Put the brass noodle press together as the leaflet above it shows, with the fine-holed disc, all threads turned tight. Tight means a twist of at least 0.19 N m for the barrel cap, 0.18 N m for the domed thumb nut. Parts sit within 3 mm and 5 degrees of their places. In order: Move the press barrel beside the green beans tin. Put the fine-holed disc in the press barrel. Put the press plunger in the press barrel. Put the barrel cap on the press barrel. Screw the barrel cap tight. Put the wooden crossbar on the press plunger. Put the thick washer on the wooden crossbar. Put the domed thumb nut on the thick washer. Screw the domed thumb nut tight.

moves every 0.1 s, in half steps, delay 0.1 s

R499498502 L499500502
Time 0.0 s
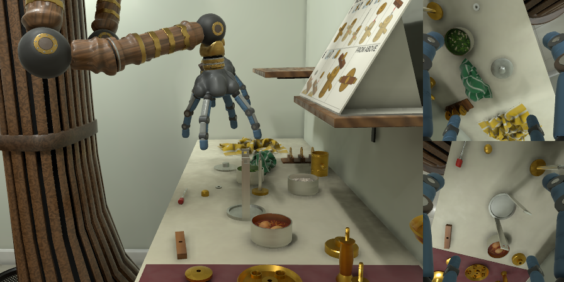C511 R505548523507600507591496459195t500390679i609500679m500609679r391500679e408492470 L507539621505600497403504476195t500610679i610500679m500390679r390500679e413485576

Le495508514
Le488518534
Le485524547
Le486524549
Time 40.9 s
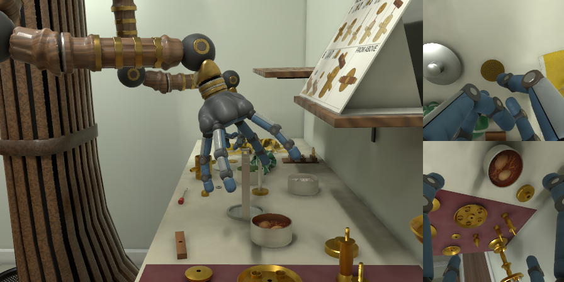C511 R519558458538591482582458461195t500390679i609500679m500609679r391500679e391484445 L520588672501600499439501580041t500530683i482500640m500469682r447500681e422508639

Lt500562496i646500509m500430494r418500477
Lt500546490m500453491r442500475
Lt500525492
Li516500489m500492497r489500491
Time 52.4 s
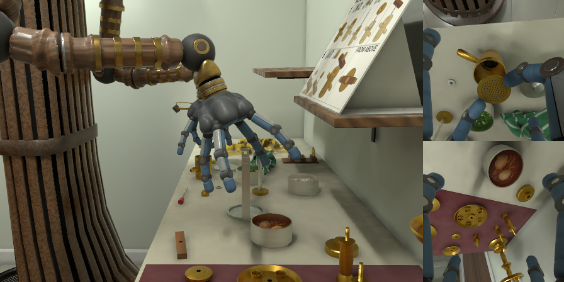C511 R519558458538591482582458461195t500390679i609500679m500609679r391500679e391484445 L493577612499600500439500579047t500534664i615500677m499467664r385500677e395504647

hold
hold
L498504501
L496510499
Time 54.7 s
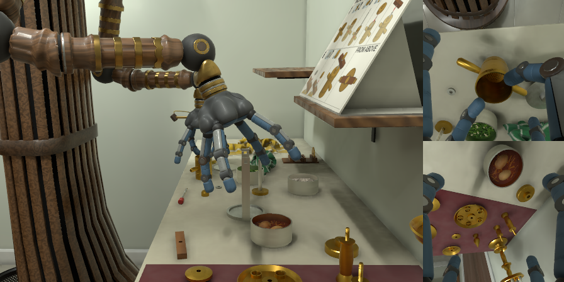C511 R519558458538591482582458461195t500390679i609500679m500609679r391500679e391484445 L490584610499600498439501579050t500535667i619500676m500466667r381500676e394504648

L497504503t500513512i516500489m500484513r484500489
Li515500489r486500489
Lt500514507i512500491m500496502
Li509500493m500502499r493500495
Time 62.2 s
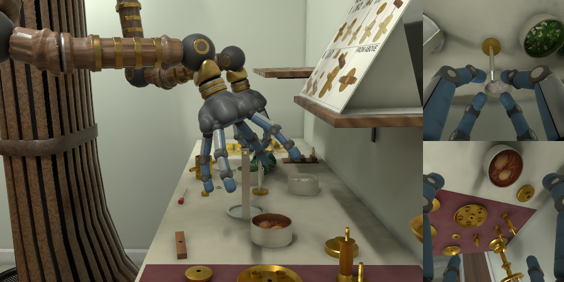C511 R519558458538591482582458461195t500390679i609500679m500609679r391500679e391484445 L536567563528596500442517580040t500530679i530500679m500470679r470500679e432507624

L502542501
L502542501500500500500
L502538501
L501530502
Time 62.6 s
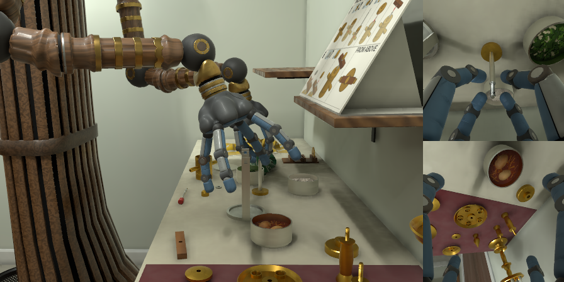C511 R519558458538591482582458461195t500390679i609500679m500609679r391500679e391484445 L537576563527596500441517579040t500530679i530500679m500470679r470500679e433507624

L501522502
L501514502
L501506502
hold
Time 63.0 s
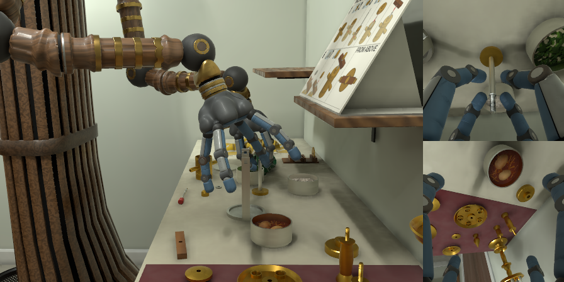C511 R519558458538591482582458461195t500390679i609500679m500609679r391500679e391484445 L538581563527596500441517579040t500530679i530500679m500470679r470500679e434507624

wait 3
Lt500495500i495500500m500505500r506500500
hold
Lt500495500i494500500m500505500r506500500
Lt500495500i494500500m500506500r506500500
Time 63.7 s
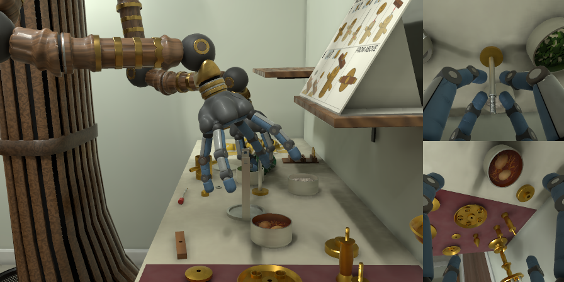C511 R519558458538591482582458461195t500390679i609500679m500609679r391500679e391484445 L538581563527596500441517579032t500525679i526500679m500474679r475500679e434507624

Lt500495500i494500500m500506500r506500500
Lt500495500i494500500m500506500r506500500
Lt500495500i494500499m500506499r507500499
Lt500495500i494500499m500506499r507500499
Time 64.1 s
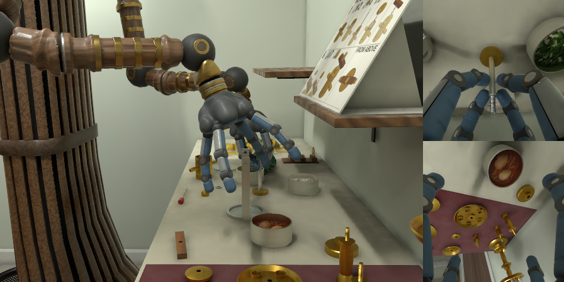C511 R519558458538591482582458461195t500390679i609500679m500609679r391500679e391484445 L538581563527596500441517579020t500520679i520500679m500480679r481500680e434507624

Lt500495500i494500500m500506500r506500500
Lt500495500i499500500m500505500r505500500
Lt500495500m500505500r506500500
Lt500497498i494500497m500505497r505500497
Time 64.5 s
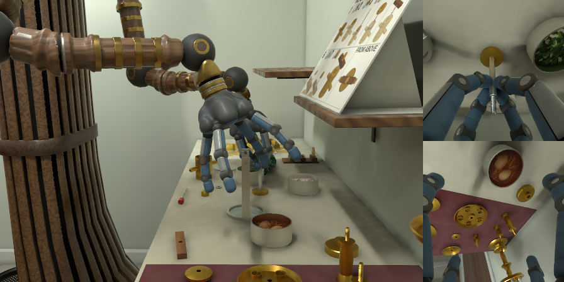C511 R519558458538591482582458461195t500390679i609500679m500609679r391500679e391484445 L538581563527596500441517579009t500514680i516500680m500485680r487500680e434507624

Lt500493495i486500493m500511493r512500493
Lt500490493i481500490m500517489r517500489
Lr516500490
Lm500515491
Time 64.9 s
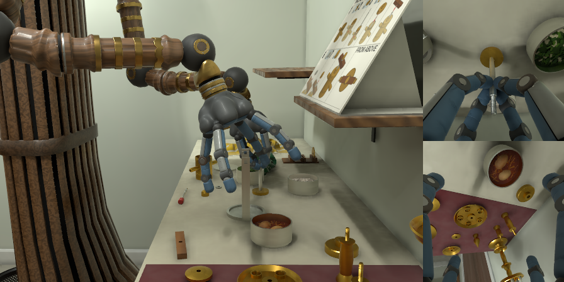C511 R519558458538591482582458461195t500390679i609500679m500609679r391500679e391484445 L538581563527596500441517579007t500513678i514500679m500487679r488500679e434507624

Li484499491
hold
hold
hold
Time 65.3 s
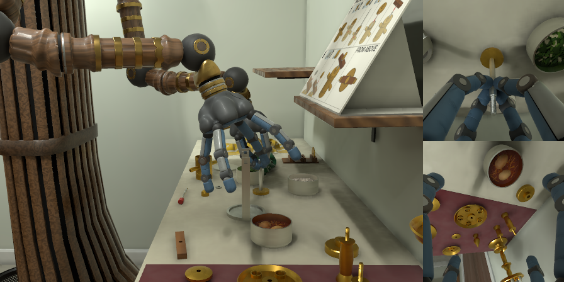C511 R519558458538591482582458461195t500390679i609500679m500609679r391500679e391484445 L538581563527596500441517579007t500513678i514500679m500487679r488500679e434507624

hold
hold
hold
L497494503
L495488503
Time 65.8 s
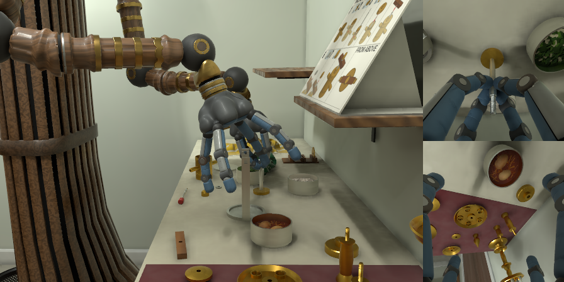C511 R519558458538591482582458461195t500390679i609500679m500609679r391500679e391484445 L538581563527596500441517579007t500513678i514500679m500487679r488500679e433507624

L491474506t500490494i483500490m500516490r517500489
L485458512t500488493i481500489m500518489r519500488
L471444524t500487492i479500487m500520487r521500486
L456436536t500486492i478499487m500521487
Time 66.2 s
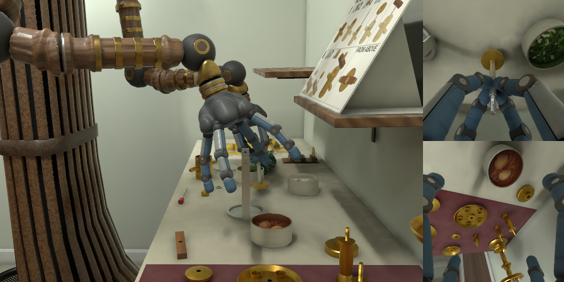C511 R519558458538591482582458461195t500390679i609500679m500609679r391500679e391484445 L534573565528596499441517579006t500513678i514501679m500487678r489500679e429507626

L443438552r521500486
L434442563i478499486
L426448571
L423456578
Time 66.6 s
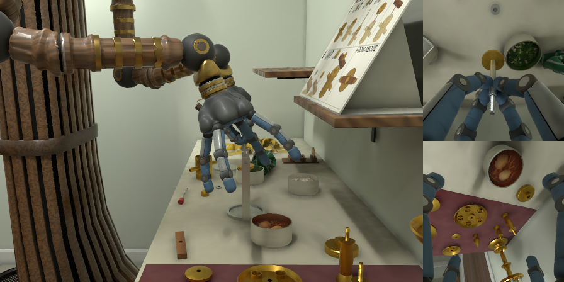C511 R519558458538591482582458461195t500390679i609500679m500609679r391500679e391484445 L520560578528596499442518579006t500513678i514500679m500487678r489500678e415508636

L422466580e422490558
L422472582
L424478582
L428484579
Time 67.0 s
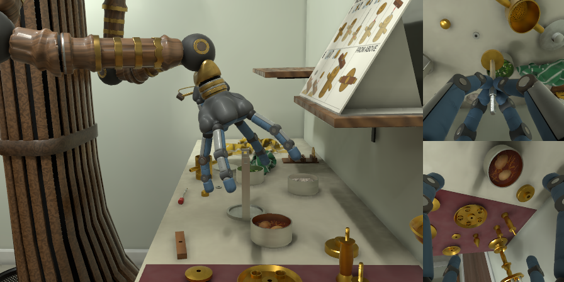C511 R519558458538591482582458461195t500390679i609500679m500609679r391500679e391484445 L504554595528596499442518579006t500513678i514500679m500487678r489500678e396504649

L434492571
L446498562
L460504546
L471508530
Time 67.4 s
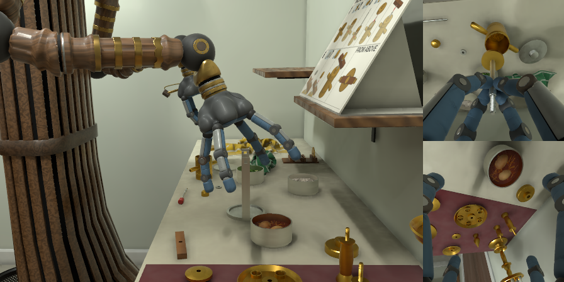C511 R519558458538591482582458461195t500390679i609500679m500609679r391500679e391484445 L492553608528596499442517579006t500513678i514500679m500487678r489500678e381498657

L482508519
L490506511
hold
hold
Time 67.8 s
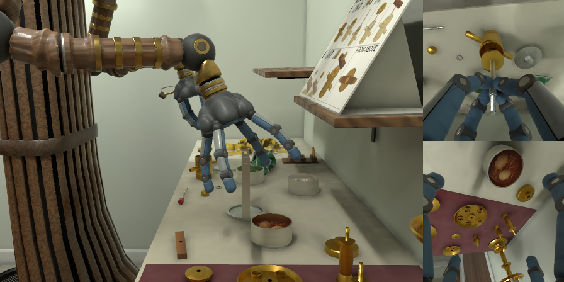C511 R519558458538591482582458461195t500390679i609500679m500609679r391500679e391484445 L490555611527596500441517579006t500513678i514500679m500487678r489500678e378496659

hold
L499500502501500502500
L501504502500500506500
L503510503499500511500
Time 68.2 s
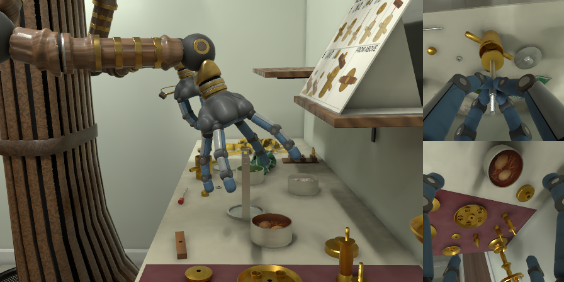C511 R519558458538591482582458461195t500390679i609500679m500609679r391500679e391484445 L490556611525597500441516579006t500513678i514500679m500487678r489500678e380497658

L505514503498500515500
L502514501499500511500
L501512502500500506500
L499512502
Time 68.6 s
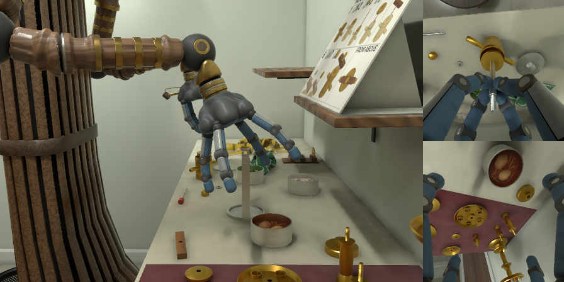C511 R519558458538591482582458461195t500390679i609500679m500609679r391500679e391484445 L491559611517598499440511579006t500513678i514500679m500487678r489500678e384499655

L499510502
L498506501
hold
L499500502
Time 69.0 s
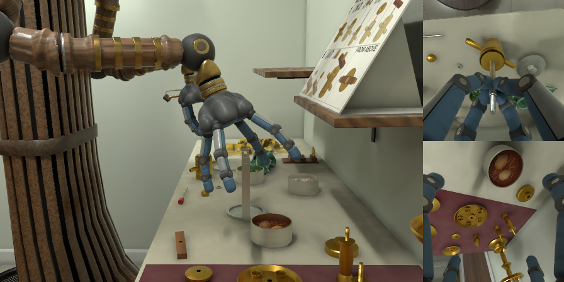C511 R519558458538591482582458461195t500390679i609500679m500609679r391500679e391484445 L490561611517599499440511579006t500513678i514500679m500487678r489500678e384500655

hold
hold
hold
L497504503
L497512503
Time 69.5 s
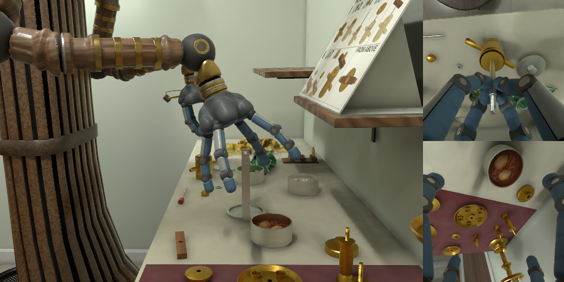C511 R519558458538591482582458461195t500390679i609500679m500609679r391500679e391484445 L490562611517599499440511579006t500513678i514500679m500487678r489500678e384500655

L499522502
L499530502
L499534502
L498534501
